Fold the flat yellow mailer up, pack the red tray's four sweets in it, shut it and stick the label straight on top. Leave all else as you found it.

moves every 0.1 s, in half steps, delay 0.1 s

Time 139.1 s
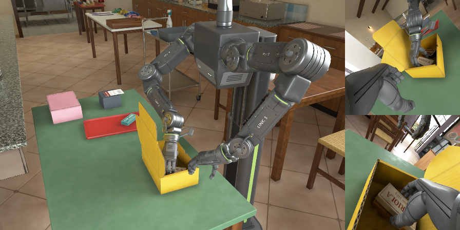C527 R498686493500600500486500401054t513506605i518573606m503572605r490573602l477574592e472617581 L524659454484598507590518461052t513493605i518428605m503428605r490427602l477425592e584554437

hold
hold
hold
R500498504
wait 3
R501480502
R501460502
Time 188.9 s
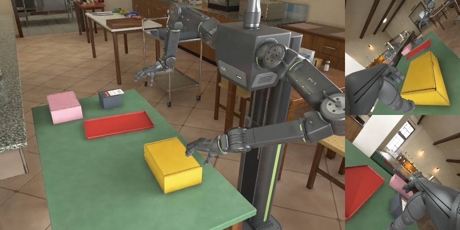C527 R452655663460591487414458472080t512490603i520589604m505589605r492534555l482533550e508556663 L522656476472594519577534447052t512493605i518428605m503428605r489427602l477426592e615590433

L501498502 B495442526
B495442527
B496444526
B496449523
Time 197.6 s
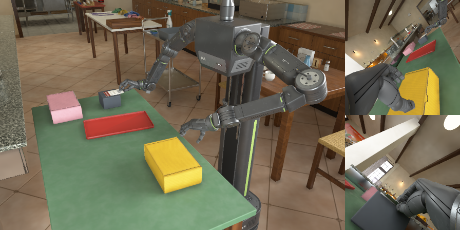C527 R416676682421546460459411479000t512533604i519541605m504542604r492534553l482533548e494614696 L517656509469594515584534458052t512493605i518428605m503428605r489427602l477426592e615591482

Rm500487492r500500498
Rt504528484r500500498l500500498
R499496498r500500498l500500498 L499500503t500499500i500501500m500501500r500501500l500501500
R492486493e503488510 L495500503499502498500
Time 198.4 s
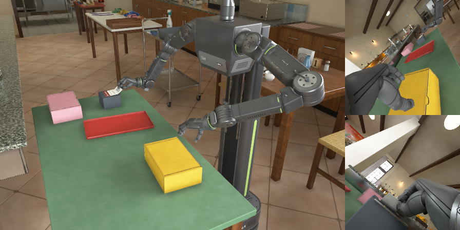C527 R413671681421547460459412479000t512534603i520540605m505542604r492533549l482533544e494610699 L515656511471595515583532455044t513488604i518431605m503430605r489430602l477428592e613592482

R470432482 L473500513495510496500t500501500i500502500r500502500
R471430484 L474500512495510496500t500497500i500502500r500503500l500502500
R490424482 L474500512495510496500t500491499i500506499m500503500r500504500l500503500
R524418473m498487492r499501499l500501499 L474500512495512496500t500501500i500501500m500501500
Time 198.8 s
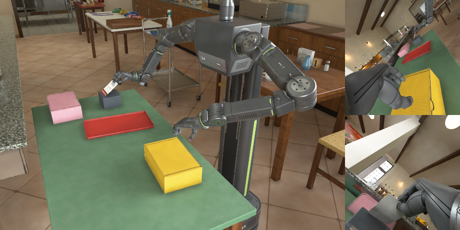C527 R407659678421547460458412478000t512535603i520540605m506543604r492534548l482534543e490600702 L510657512475596514581528448038t513485604i518435605m503433605r489433602l477431592e608596481

R548432447500500500500 L474500512495512496500t500493499i500505500m500503500r500504500l500504500
R554462411501502497500 L474500512495512496500t499504500i500500501m500504500
R551486384 L474500512497510495500t500500501i500502500m500505500r500504500l500504500
R550498370500502496500 L474500512495510496500t500499500i500502500m500501500
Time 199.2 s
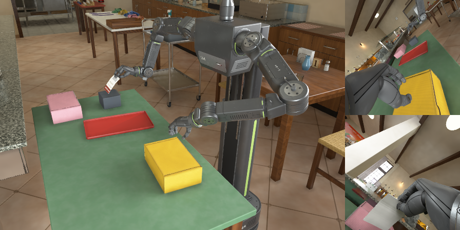C527 R414649668421548461457412479000t512535603i520540605m506543604r491535547l482535543e483582702 L505657514479597513578525442031t513481604i518439606m503437605r489437602l477435592e602600481

R551500368 L474500512495512496500t501489498i500507498m500501499r500503500l500503500
R554500369499500498500 L474498512495512496500t500499500i500501500m500501500
R559498370 L474500512495512496500t500493499i500504499m500503500r500503500l500503500
R564496374500500500500 L473500513495512496500t499503501i500500501m500501501
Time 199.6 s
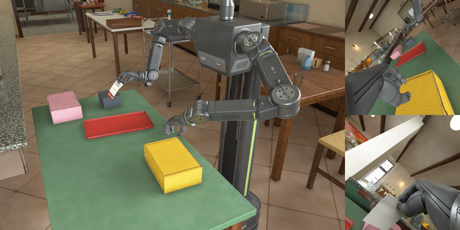C527 R423650645422549462455413479000t512535603i520540605m506543604r491535547l482535543e484585702 L500657516483598512574521436023t513476604i518442605m503438605r489440602l476439592e595603481

R568492377 L473500513495512496500t500500501i500502500m500504500r500504500l500504500
R572492381500500500500 L473500513495510496500m500505500
R576490384500500500500 L474500512495510496500t500498500i500503500m500505500r500504500l501504500
R581490386 L475500513495512496500t500499500i500501500m500502500
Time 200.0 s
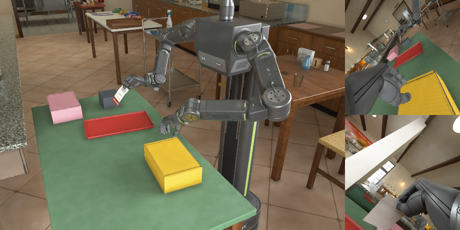C527 R434649624421550464454413479000t512535603i520540605m506543604r491535547l482535543e491599703 L495657518487599510570517431021t513477605i518444605m503443605r489444602l476442592e588606481

R582490387499500503500 L474500512495512496500t501490497i500505499m500502499r500503500l500503500
R584492386499500503500 L473500513495512496500t500499500i500501500m500502500l500502500
R583494385499500503500e549610435 L473500513495510496500t500497500i500504500m500504500r500503500l500503500
R582494383499500503500e547606422 L473500513495510496500m500504501
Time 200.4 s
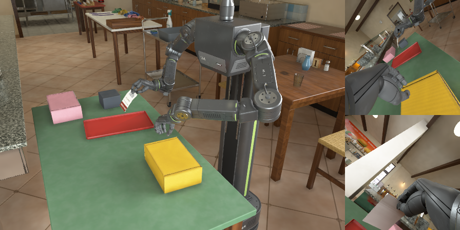C527 R448648605421550465455413480000t512535603i520540605m506543604r491535547l482535543e500617697 L490658520490599509565513425013t513472603i518447605m503446605r489447602l477446592e581608482

R579496382 L473498513495512496500t499498500i500504500m500505500r500504500l500503500
R578500378499500503500t506527485m498486491r500501499 L474500512495512496500t500499500i500501500m500501500
R574502376 L475500513495512496500t501490497i499505499m500502499r500504500l500504500
R572504372497500504500 L474500514497510495500t500497500i500503500m500503500
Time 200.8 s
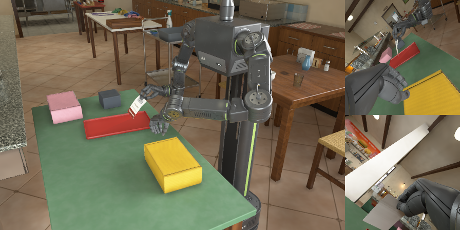C527 R461648585420549466456413480000t512535603i520540605m506543604r491536547l482535542e509635683 L486658522494600506560509421008t513471604i518450605m504450605r489451602l477449592e573609483

R563504382 L475500513497510495500i500504500m500505500r500506500l500506500
R550506400496498502500 L480498509496508497500t499501502i500503501l500505500
R534506429 L488498507497506499500t499499501i500504500m500505500l500504500
R520504462 L494498506t500497500i500504500m500504500
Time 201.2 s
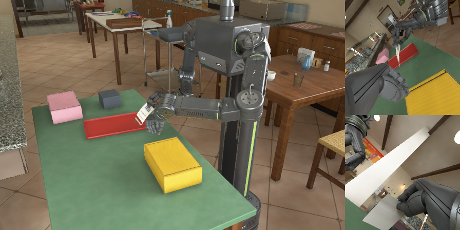C527 R471649566419547466457412481000t512535603i520540605m505543604r491536547l482535542e518647664 L482658524497600505556506417001t513468604i518455606m504454605r489457603l476455592e566609485

Lt500495500m500502500
Lt501490497i499506498m500502499
Lt503479491i499512495m500505497
R500498500 Lt503476488i499515494m500507497
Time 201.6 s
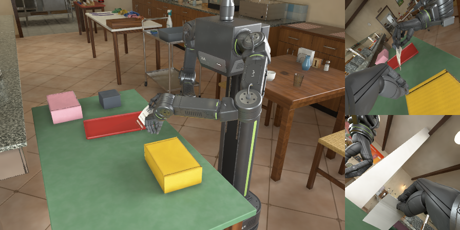C527 R473650563419547465457412481000t512535603i520540605m505543604r491536547l482535542e519648659 L481658524497600505555506417000t512464604i517457606m503457605r489458602l477456592e565609485

Lt502486494i499510496m500504498
Lt501498499i499504498m501501500 B501506500
Lt502501500i501502499m501500500 B502517500
Li501500500 B504530499
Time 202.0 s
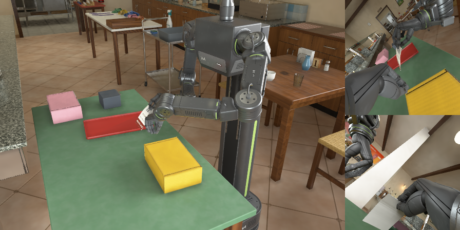C527 R473650562419547465456412482000t512535603i520540605m505543604r491536547l482535542e520648658 L481658523497600504555505417000t511463604i518459605m503458605r489458602l477456592e565609484

Lt501497499m500501500 B505540499
B506549499
B507555498
Lt501497499 B508559498
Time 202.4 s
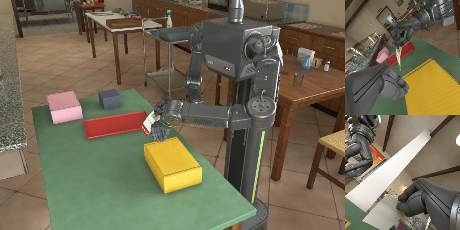C527 R482650545419547465457412481000t512535603i520540605m505543604r491536547l482535542e527648643 L490658506497600505555506417000t511465604i518459605m503458605r489458602l477456592e572609469

B508560498
B508558499
B507554499
B506548499
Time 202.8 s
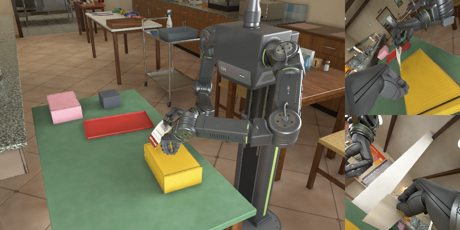C527 R493650521419547466457412481000t512535603i520540605m505543604r491536547l482535542e539648620 L501658482497600505554506416000t511465604i518459605m503458605r489458602l477456592e583609446

Lt500498499 B505540498
B504529499
B502517500
hold
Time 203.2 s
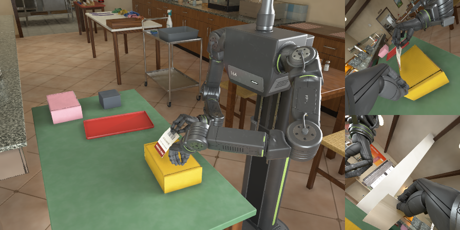C527 R500650507419547466457412482000t512535603i520540605m505543604r491536547l482535542e547648605 L507658468497600505554506416000t511465604i518459605m503459605r489458602l477456592e590609430

hold
hold
hold
hold
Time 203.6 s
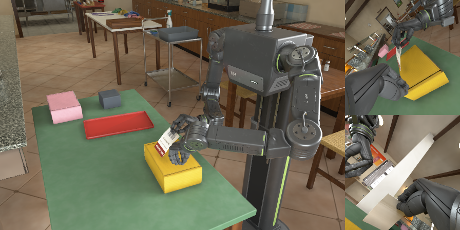C527 R499650508419547466456412482000t512535603i520540605m505543604r491536547l482535542e547648603 L507658469497600504554505416000t511465604i518459605m503459605r489458602l477456592e591609429

hold
Rt507527485
hold
Lt500497498i501499500
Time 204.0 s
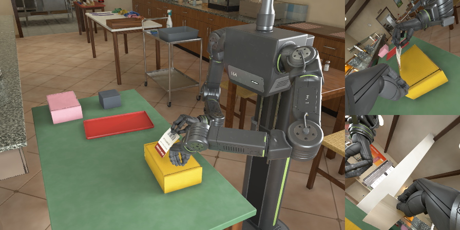C527 R500650507419547466457412482000t512534603i520540605m505543604r491536547l482535542e547648603 L507658468497600505554506416000t511465604i518459605m503459605r489458602l477456592e591609428

hold
hold
Li500499500
Lt500497499
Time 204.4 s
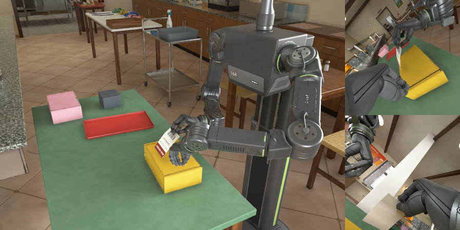C527 R500650507419547466456412482000t513534603i520540605m505543604r491536547l482535542e547648603 L507658468497600505554506416000t511465603i519460605m503459605r489458602l477456592e591609428

R498514501 L497502511
R494536501 L492506523
R503552505499500503500 L482512539
R520558512497500506500 L473518555
R532560517496500509500e534502500 L468520567
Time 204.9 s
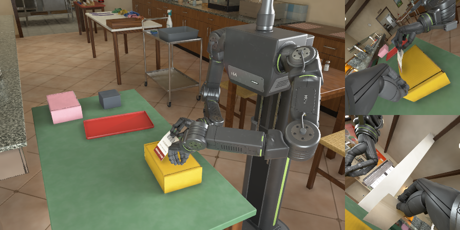C527 R499655507419547466457412482000t513534603i520540605m505543604r491536547l482535542e547648603 L506659471497600505554506416000t511465603i519460605m503459605r489458602l477456592e589610430

R536560517495500512500e550504496 L468520572
R533558514e548504492 L472518563
R526552511e538502491 L477516551500500500500
R517538507e526502493 L484510534t500497499
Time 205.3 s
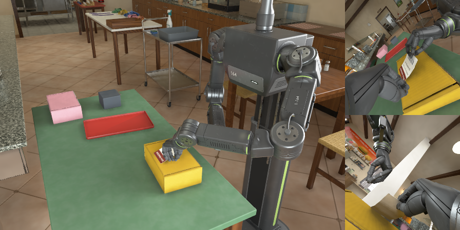C527 R504665510416541465462409484000t513534603i520540605m505543604r491536547l482535542e553649602 L500663482497600504554505416000t511465603i519460605m503459605r489458602l477456592e581614435

hold
L499500507
hold
hold
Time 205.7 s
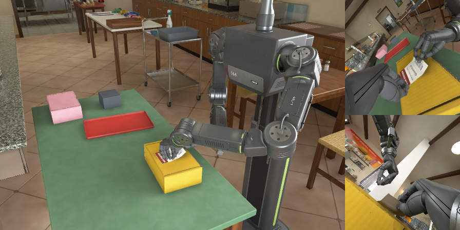C527 R506670510416541465463409484000t513534603i520540605m505543604r491536547l482535542e557649601 L498664486497600505554505416000t511465603i519460605m503459605r489458602l477456592e578615437

hold
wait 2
R499498503
hold
hold
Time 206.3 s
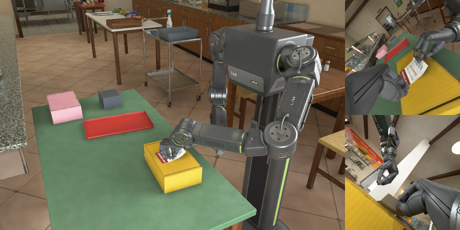C527 R506670510416541465463409484000t513534603i520540605m505543604r491536547l482535542e557649602 L498664486497600505554506416000t511465603i519460605m503459605r489458602l477456592e578615437

R501500502
hold
hold
R504498498500504500500
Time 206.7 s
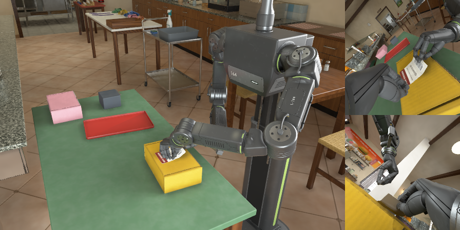C527 R506670511416541465463409484000t513534603i520540605m505543604r491536547l482535542e557649602 L498664486497600505554506416000t511465603i519459605m503459605r489458602l477456592e578615437

R504498495500506500500
R505500493500508500500
R505500493500510500500
R504500495
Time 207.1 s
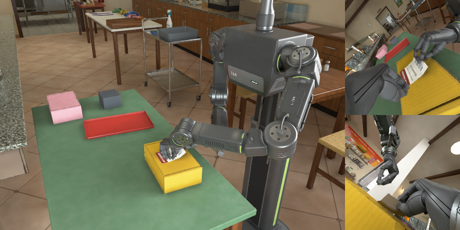C527 R507670510415541468462409486000t513534603i520540605m505543604r491536547l482535542e558649600 L498664486497600505554506416000t511465603i519459605m503459605r489458602l477456592e578615437

hold
hold
hold
hold
L495504516
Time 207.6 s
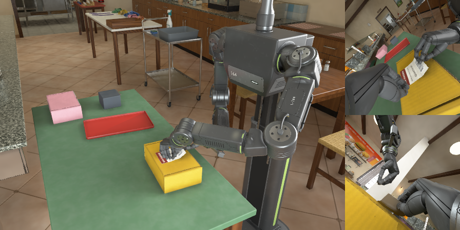C527 R507670509414541470462409486000t513534603i520540605m505543604r491536547l482535542e559650598 L498664486497600505554506416000t511465603i519459605m503459605r489458602l477456592e578615437

L488508532
L478516555
L470522571
L469536573
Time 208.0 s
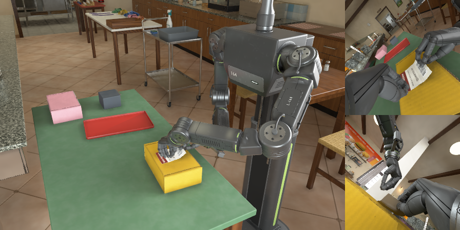C527 R507670509414541470462409486000t513534603i520540605m505543604r491536547l482535542e559650598 L495666492497600505554505416000t511465603i519459605m503459605r489458602l477456592e576616439

L473544564
L484540543
L493528520
L498516505
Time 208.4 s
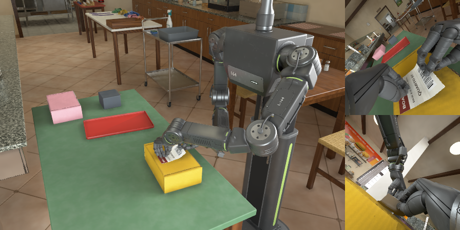C527 R507670509414541470461409486000t513534603i520540605m505543604r491536547l482535542e559650598 L491673502497600505554505416000t511465603i519459605m503459605r489458602l477456592e569620448

Rt505521490i495487493m499489493 L503512501
Rt501507497i498495498m500496498
Rt500499500i499500500m500501500
Rt500499500i499501500m501502500 Lt501491498i500502499m500501500
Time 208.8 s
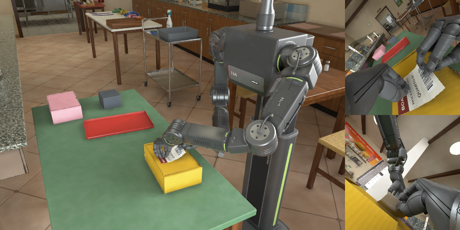C527 R507670509414541470462409486000t513534603i521541605m505542605r491536547l482535542e559650598 L491674503497600505554506416000t511465603i519460605m503460604r489458602l477456592e569620449

Rt500498500i500501500m500502500 Lt503479491i499509496m500504498
Rt500498500i500503500m500503500 Lt505469483i498515492m501507496
Rt500494500i501507500m500506500r500499501l500500501 Lt505470483
Rt500490501i500510500m500509501l500499503 Li496510494
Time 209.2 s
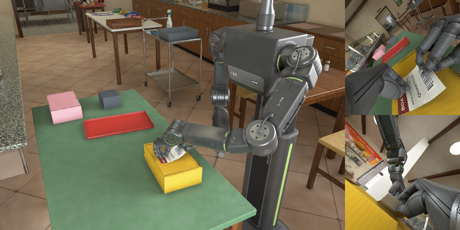C527 R507670509414541470462409486001t512531604i520543605m505545605r491536547l482535542e559650598 L491674503497600505554506416000t512459602i519464604m505460604r489458602l477456592e569620449

Rt500489500i500510500r500500504l500498505 Li498512493
Rt501490500r500499504l500499504 Lt505474485i499513493
Rt501493500m500502500r500499506 Li498513493
Rl501500501
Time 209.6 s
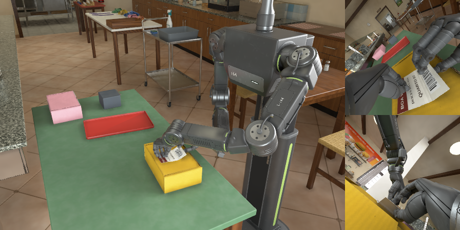C527 R507670509414541470462409486022t512519604i520554605m505553605r492535551l481533547e559650598 L491674502496600505554506416000t512458602i518462604m506459604r489458602l477456592e569620449

Rt500500501r500499504l501500501 Lt505475484
Rr500500502 Lt504482489i499509495m498506498
Rt501503500l500500501 Lt503490494i500505498m497503500
Rt501503500l500500501 Lt502499498i501500500m497500501
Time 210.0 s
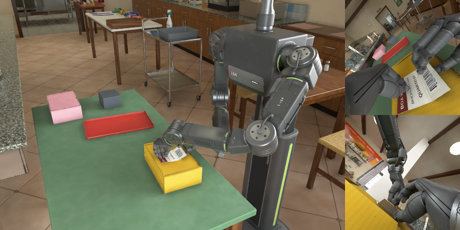C527 R507670509414541470462409486024t513517605i520554605m505554605r492534555l482533548e559650598 L491674503496600505554506416000t511458602i516462604m504459604r489458602l477456592e569620449

Rt500504500l500500501 Lt502503499i503497501m499498502
Rt500504500l500500501
Lt501503500i502496502m499497503
Rt500503500
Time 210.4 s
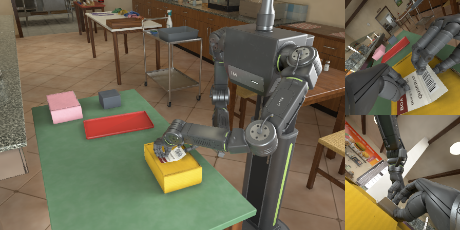C527 R507670509414541470462409486020t513521605i520554605m505554605r492534555l482533549e559650598 L491674503497600505554506416000t511460601i519462604m503460604r489458602l477456592e569620449

Lt500502501
R508498502t500502499l501500501 Lt500502500
R523498508
R536498512 Lt499502500
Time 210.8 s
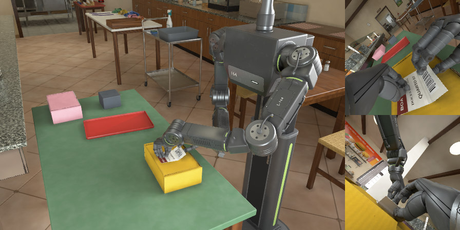C527 R507670509414541470462409486020t513521605i520554605m505554605r492534555l482533550e559650598 L491674503497600505554506416000t511461601i519462604m503461604r489458602l477456592e569620449

R548498517t499503499 Lt499502500i502496502
R559496520t499504499 Lt499502500
R572494525e554486521 Li502495502
R559486546501494497500t499498499i500506500m500506500e557476551 Lt499502500
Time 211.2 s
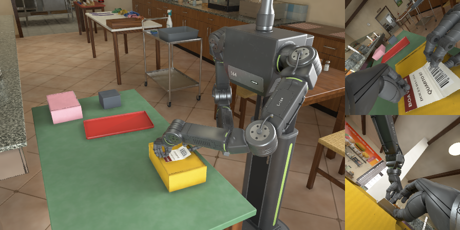C527 R514670512414540470462409487021t513520605i520554605m505554605r492534555l482533550e563649600 L491674503497600505554506416000t511462600i520462604m503461603r489458602l477456592e569620449

R520474580503480494500t499491499i500512500m500512500e533458603
R479464609504472491500t500484500i500517500m500517500e486442646 L501498497m499495503
R452458621506466490500t500481500i500518500m500518500 L502480499i502496501
R440456621505468488500t501483501i500517500m500518500 L512470505
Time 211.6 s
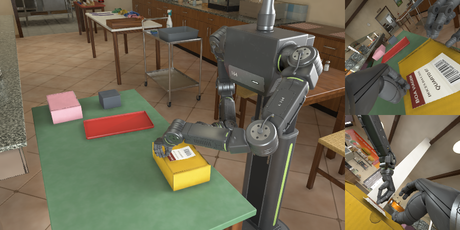C527 R517666526419545461460411480045t512510604i520568606m506568605r492534555l482533550e568643615 L491674503497600505554506416000t511462600i521459605m502460605r489458602l477456592e569620449

R437454618506472490500t500483499i500517499m500518500 L532472512i500499500m500499500
R442456602504476491500t500488499i500512499m500514500 L548486517t501489497i498506498m501504498
R452464583503482494500i500507499 L552498520t504478489i495514494m501508495
R466476555503488496500i500503499 L540510515t504474486i496516493m501509495
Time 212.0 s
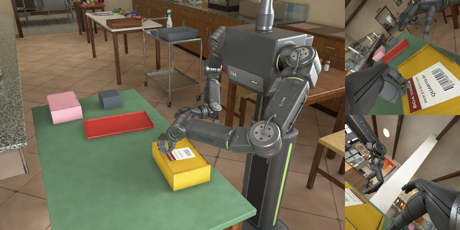C527 R507659545431552450458414470080t512491604i520588605m506588606r492534555l482533550e554626640 L496670505497600504554505416000t511460600i521459605m502457606r489458602l477456592e571620446

R481488528 L523520508t503484492i498511495m501507496
R492494511 L510526501t503495497i504505498m502504498
L504524500t502504501i506501500m502503499
L503518501t501508502i506498501m502502499
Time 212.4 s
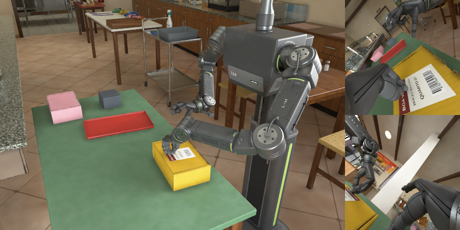C527 R503656550433553447458415468080t512490603i520586605m506590606r492534555l482533550e546617646 L499674506497600504554505416000t510455598i517460605m501456606r489458602l477456592e574621445

hold
L504500498
L505480497
L515468503
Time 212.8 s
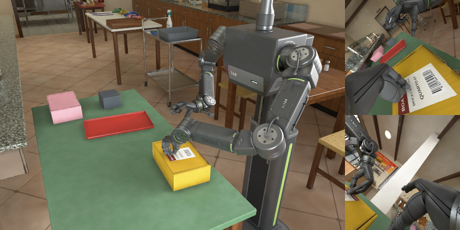C527 R503656550433553448458415468080t512490603i520586605m506590606r492534555l482533550e546617646 L499674506497600504554506416000t511459599i520459605m502458605r489458602l477456592e574622446

L534470513e513488482
L549486519m501501499
L551500518
L538510516
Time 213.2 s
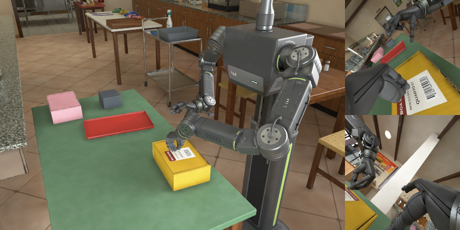C527 R503656550433553448458415468080t512490603i520586605m506590606r492534555l482533550e546617646 L505670508497600504554505416000t512459599i520459605m503458605r489458602l477456592e576621443

R502500499 L523520508m500502499
L508526502
L503526501
L503520501
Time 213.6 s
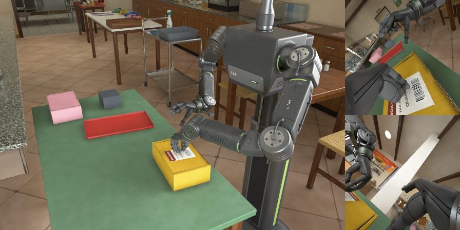C527 R503657550433553448458415468080t512490603i520586605m506590606r492534555l482533550e546617646 L508674510497600505554506416000t512460599i520459605m503458605r489458602l477456592e579622443

hold
L504496498m501501500
L504476498
L511454487t498504501i501497501m501500500r500499500l500499500
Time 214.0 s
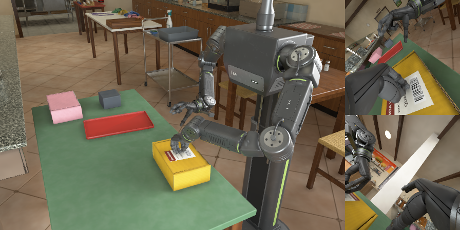C527 R503657550433553448458415468080t512490603i520586605m506590606r492534555l482533550e546617646 L508674510497600505554506416000t512460599i520459605m503458605r489458602l477456592e579623443

L524438464t497510502i502493502m500495500r500494500l500495500
L532436442t497514502i502491502m500493500r500493500l500493500
L531442422t497519501i500485502m500487500r500486500l499488500e542454443
L524450410t500508501i498493501m500494500r500494500l500495500
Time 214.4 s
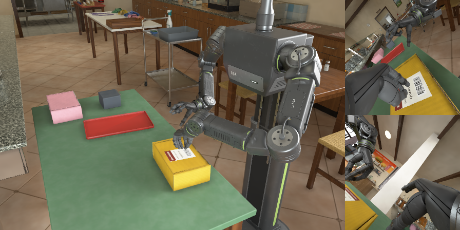C527 R503657550433553448458415468080t512490603i520586605m506590606r492534555l482533550e546617646 L512664503497600505554506416005t509470601i522453607m503453605r489452602l477451592e583619438

L516458403t501508501i498491500m500491500r500492500l501492500
L511466410t502501502i499496499m500497500r500498500l501497500
L508472427t502506502i499490499m500492500r500493500l501492500
L507482451t501510501i499486498m500489500r500491500l500489500
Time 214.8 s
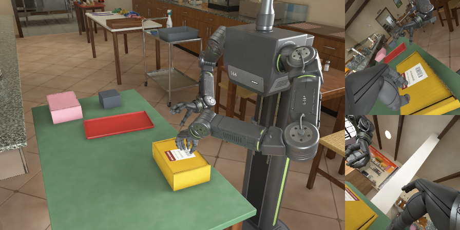C527 R503657550433553448458415468080t512490603i520586605m506590606r492534555l482533550e546617646 L514657488497600505554506416021t510479602i520446608m503444605r489444602l477443592e590612430

L504490473t501515501i499483499m500486500r500485500l500484500
Lt501517500i499481499m500484500r500487501l500485499
L502498499t501518500i499482499m500482500r500482500l500486497
Lt501517500i499483498m500481500r500483499l500487495
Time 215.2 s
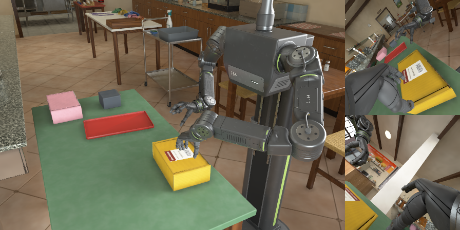C527 R503657550433553448458415468080t512490603i520586605m506590606r492534555l482533550e546617646 L515656483497600505554506416056t512495604i518426606m503428605r489429603l477425592e593609428

L503498501t501513500i499488498m500486500r500484499
hold
Lm500497500l499495497
hold
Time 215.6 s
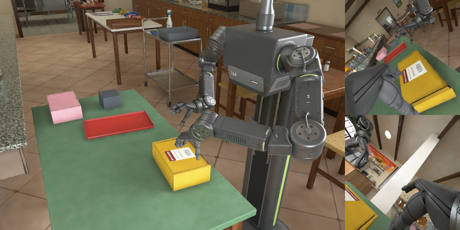C527 R503657550433553448458415468080t512490603i520586605m506590606r492534555l482533550e546617646 L515655483497600505554505416081t513510603i517411604m503411605r489410602l477415587e593609428

L505502504
L512508518496500497500
L524518540494500497500
L536528567489500492500
L544540585486500491500
